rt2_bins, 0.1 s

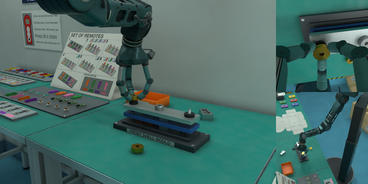R 321 378 100, 3 -13 -99, 20 -97 13, 25, tips 0 -21 152, 17 10 151, -18 11 151. Base. Camera 246 -392 313, 11 96 -25, 99 -11 0

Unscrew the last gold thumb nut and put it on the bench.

0 128 128 128 128 128 167 238 128 130 126 125 126 125 131 126 125 128 128 128
